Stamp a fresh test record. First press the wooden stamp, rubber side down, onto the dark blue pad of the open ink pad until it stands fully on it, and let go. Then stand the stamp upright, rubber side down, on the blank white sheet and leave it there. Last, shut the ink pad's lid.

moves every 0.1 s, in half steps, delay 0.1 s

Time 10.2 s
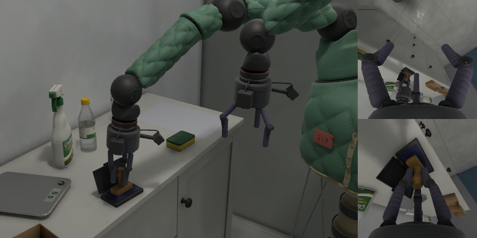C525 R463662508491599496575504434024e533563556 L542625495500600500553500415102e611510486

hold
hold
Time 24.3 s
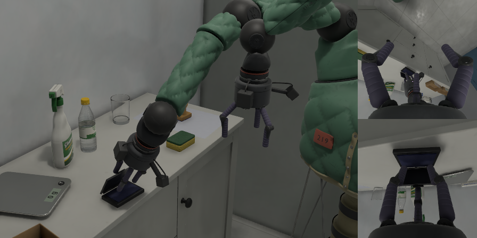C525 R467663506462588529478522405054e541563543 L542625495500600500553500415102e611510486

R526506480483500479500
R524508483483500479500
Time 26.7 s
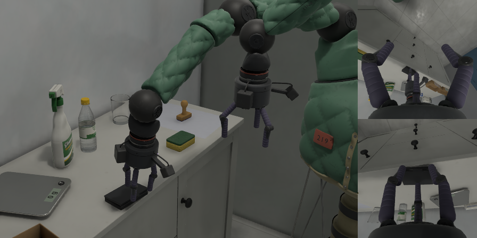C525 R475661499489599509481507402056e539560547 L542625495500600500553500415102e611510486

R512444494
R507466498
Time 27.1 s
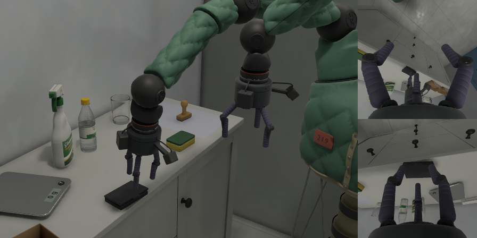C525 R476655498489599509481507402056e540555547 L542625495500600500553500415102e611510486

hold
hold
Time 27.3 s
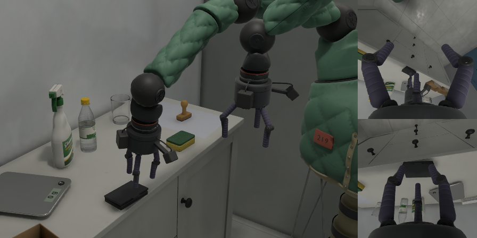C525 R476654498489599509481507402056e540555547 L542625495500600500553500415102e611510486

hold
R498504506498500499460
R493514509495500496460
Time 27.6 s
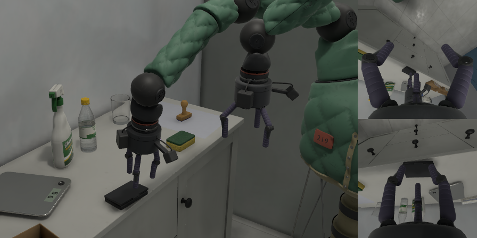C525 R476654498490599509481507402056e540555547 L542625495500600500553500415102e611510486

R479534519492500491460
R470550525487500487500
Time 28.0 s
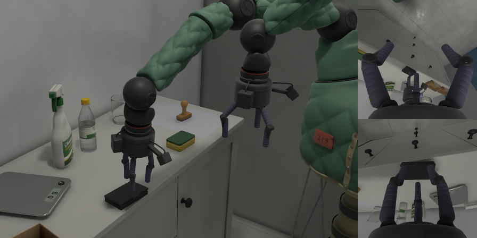C525 R472661501496600504481503402034e536563549 L542625495500600500553500415102e611510486

R480548522490500490466
R489538514494500495500
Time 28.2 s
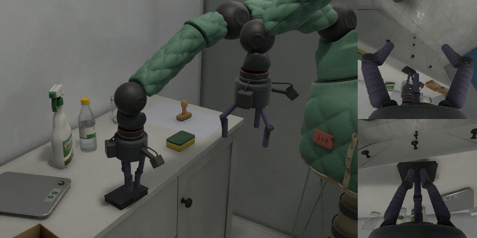C525 R469666503499600501481501402016e535569550 L542625495500600500553500415102e611510486

R496532505
R500530503
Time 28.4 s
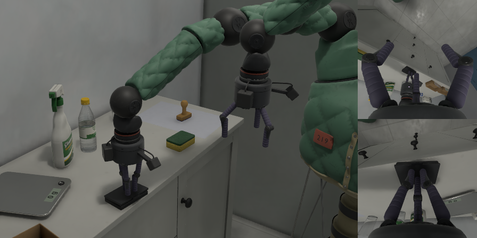C525 R469669504500600500481500402003e534572551 L542625495500600500553500415102e611510486

R502526501
R506532502
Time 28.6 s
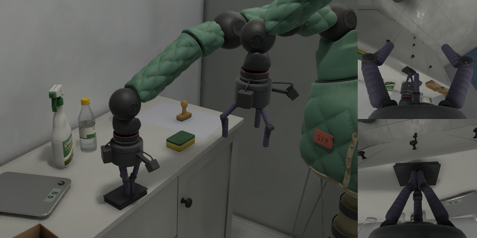C525 R468669504500600499481499402002e534574550 L543624495500600500553500415102e611510486

R506532502
hold
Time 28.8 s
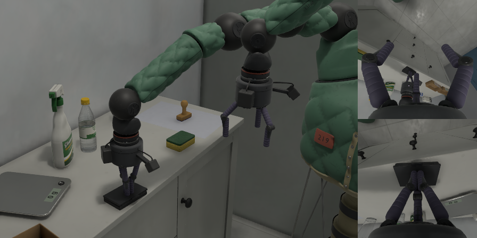C525 R468669503500600499481499402002e535575550 L543624495500600500553500415102e611510486

hold
R510530503
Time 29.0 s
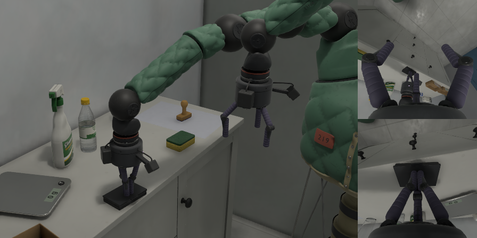C525 R468669503500600499481499402002e535576550 L543625495500600500553500415102e611510486

hold
hold
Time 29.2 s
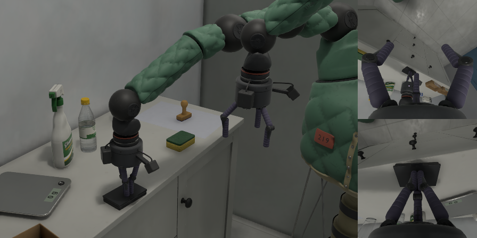C525 R468669503500600499481499402002e535576550 L543625495500600500553500415102e611510486

R512520501501500498540
R513506500501500498540
R517482498501500498540
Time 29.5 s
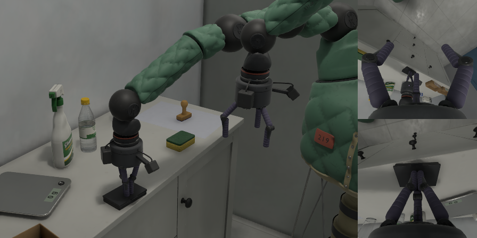C525 R468669503500600500481499402002e535575550 L543625495500600500553500415102e611510486

R521454493501500498540
R523428490500500500540
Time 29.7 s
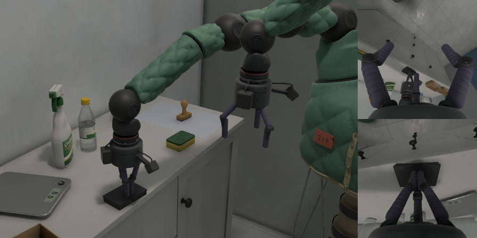C525 R469669503500600500481500402006e535572550 L542625495500600500553500415102e611510486

R519408489500500500540
R516420492500500500525
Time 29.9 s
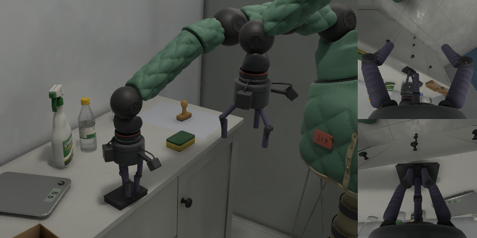C525 R470664502500600500481500402041e535566551 L542625495500600500553500415102e611510486

R512442494
R508468496
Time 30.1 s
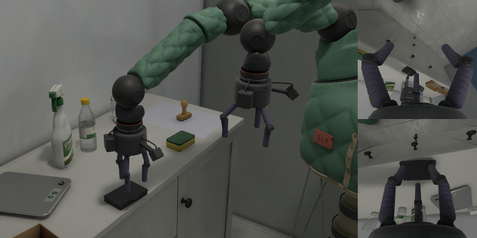C525 R471657502500600500481500402056e536561551 L542625495500600500553500415102e611510486

hold
hold
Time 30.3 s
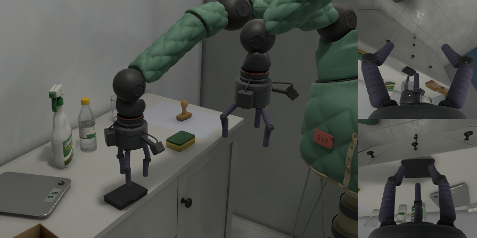C525 R471655501500600500481500402056e536560551 L542625495500600500553500415102e611510486

hold
hold
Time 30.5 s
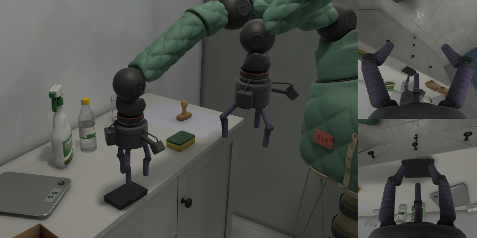C525 R472655501500600500481500402056e536560551 L542625495500600500553500415102e611510486

hold
hold
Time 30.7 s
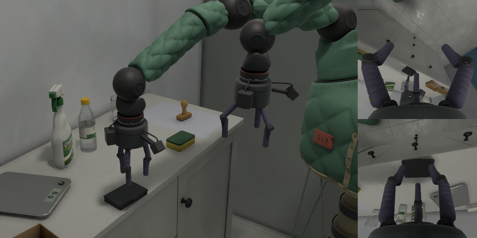C525 R472655501500600500481500402056e536560551 L542625495500600500553500415102e611510486

hold
hold
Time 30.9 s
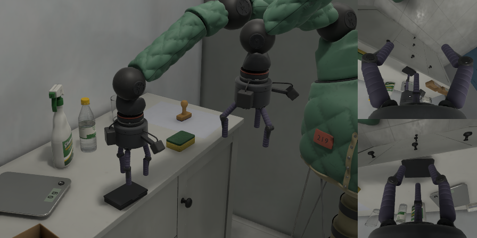C525 R472655501500600500481500402056e536560551 L542625495500600500553500415102e611510486

hold
hold
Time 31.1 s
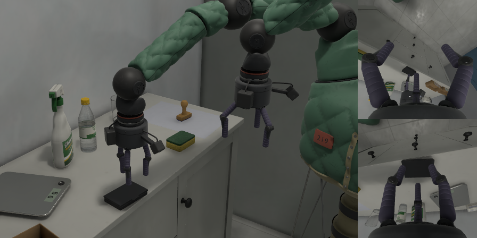C525 R472655501500600500481500402056e536560551 L542625495500600500553500415102e611510486

hold
hold
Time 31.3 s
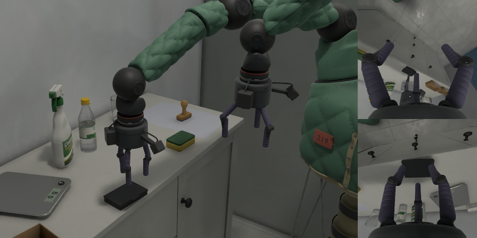C525 R472655501500600500481500402056e536560551 L542625495500600500553500415102e611510486

done
